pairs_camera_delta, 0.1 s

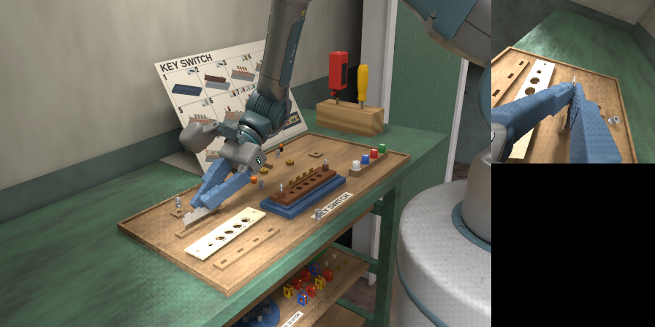R -86 77 812, -54 77 -33, -73 -23 64, 1. Camera 442, -6 -91 -40

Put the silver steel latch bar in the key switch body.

position x=+33 y=-25 z=+8 rotation rx=+1.1 ry=-0.1 rz=-0.1 grip=-1
